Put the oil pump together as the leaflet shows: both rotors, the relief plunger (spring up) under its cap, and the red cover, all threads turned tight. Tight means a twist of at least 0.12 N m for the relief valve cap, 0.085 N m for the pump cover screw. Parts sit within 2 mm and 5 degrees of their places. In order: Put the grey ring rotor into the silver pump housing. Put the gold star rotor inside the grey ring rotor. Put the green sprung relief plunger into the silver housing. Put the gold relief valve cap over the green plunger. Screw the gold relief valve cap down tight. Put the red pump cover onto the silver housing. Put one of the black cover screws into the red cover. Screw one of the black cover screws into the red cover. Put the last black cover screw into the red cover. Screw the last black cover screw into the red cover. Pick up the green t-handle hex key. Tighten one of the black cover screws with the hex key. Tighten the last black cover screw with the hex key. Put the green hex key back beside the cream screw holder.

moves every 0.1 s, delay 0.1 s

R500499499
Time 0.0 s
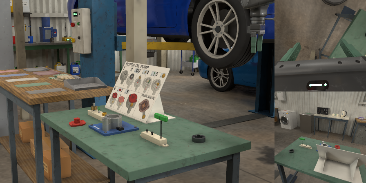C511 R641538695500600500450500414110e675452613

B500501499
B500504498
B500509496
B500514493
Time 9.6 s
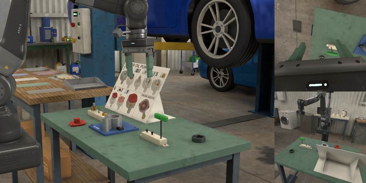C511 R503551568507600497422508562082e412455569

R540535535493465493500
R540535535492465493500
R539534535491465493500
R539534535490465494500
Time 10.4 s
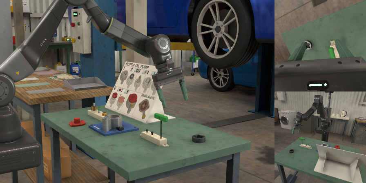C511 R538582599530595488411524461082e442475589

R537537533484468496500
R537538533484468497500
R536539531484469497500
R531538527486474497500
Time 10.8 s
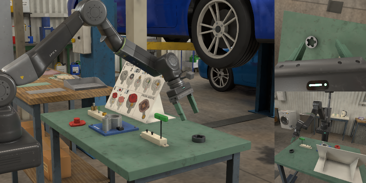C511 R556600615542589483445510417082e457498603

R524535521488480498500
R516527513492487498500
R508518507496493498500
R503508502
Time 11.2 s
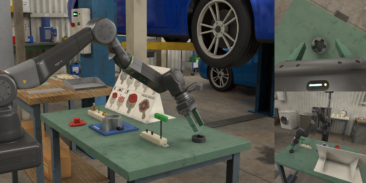C511 R564612621548586481463500407082e463510608

hold
hold
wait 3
R498498499
hold
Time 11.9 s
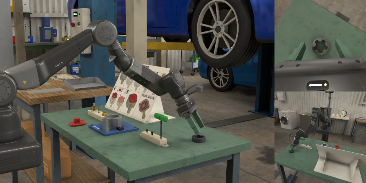C511 R564614621548586482465500407082e463512609

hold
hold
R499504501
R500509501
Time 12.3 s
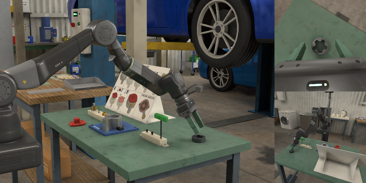C511 R564614621549586482464500407082e463512609

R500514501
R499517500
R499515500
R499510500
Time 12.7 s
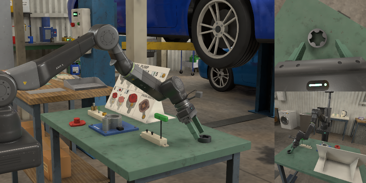C511 R564620622548586482464500407082e465516610

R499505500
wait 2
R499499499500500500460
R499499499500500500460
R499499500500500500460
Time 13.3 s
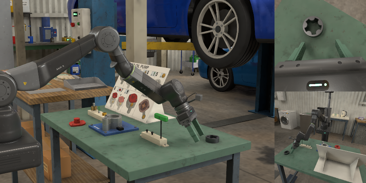C511 R564622622548586482464500407082e466518610

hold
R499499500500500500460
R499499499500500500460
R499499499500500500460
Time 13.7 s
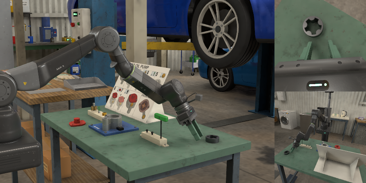C511 R564622622548586482465500407042e465518610

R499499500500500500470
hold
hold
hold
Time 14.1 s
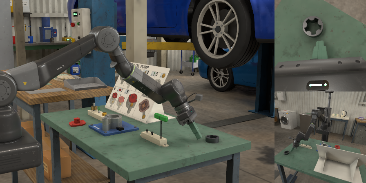C511 R564622622548586482465500407000e465518610

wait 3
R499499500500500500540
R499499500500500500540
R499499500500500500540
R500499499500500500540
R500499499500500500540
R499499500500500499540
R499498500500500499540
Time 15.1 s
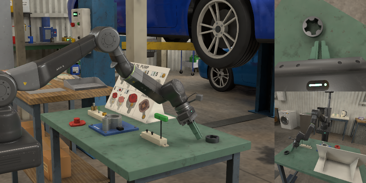C511 R564623622548586481465500407028e466518610

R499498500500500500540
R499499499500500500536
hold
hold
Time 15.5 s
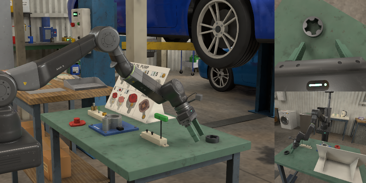C511 R564622622549585481464500407082e465518610

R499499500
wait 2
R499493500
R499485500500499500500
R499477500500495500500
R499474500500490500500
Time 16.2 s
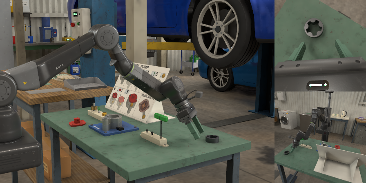C511 R564617622549585483467500405082e464514609

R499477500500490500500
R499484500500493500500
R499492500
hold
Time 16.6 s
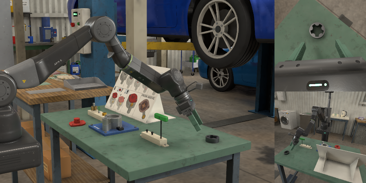C511 R564610622551585488478500402082e462508607

hold
R506495499
R514490498500501500500
R524486497500503499500
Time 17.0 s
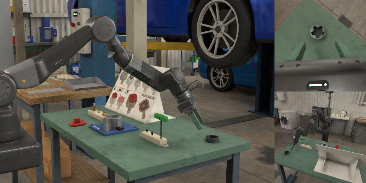C511 R567608622550586488477500403082e463509606

R529484497500504499500
R525489498
R517494499500502499500
R508498499500501499500
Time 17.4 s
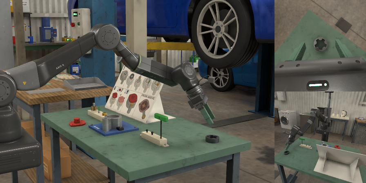C511 R577604621550585486473500404082e466515606

hold
hold
hold
R499505500
R499512500
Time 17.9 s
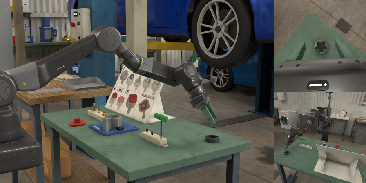C511 R579604621551585486473500404082e467518606

R499521500
R499527500
R498529499
R499526500
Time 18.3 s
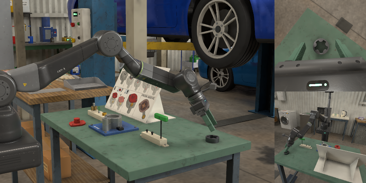C511 R579614621551585486473500404082e470524607

R499520500
R499513500
hold
R499501499
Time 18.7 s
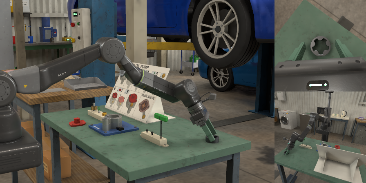C511 R579622621551585486473500404082e471528608

hold
R499500500500500500460
R498499500500500500460
R498499500500500500460
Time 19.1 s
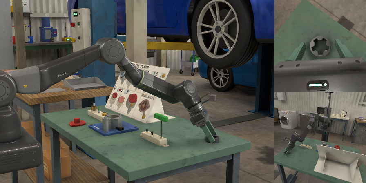C511 R579622621551585486473500404082e471529607

hold
hold
R499499500500500500460
R499499500500500500490
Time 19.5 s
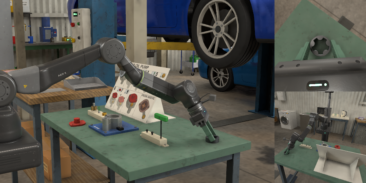C511 R578622621551585486473500404056e471529608

R499499500500500500490
R499499500500500500490
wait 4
R497490501
R493480502500499500500
R481470508500497500500
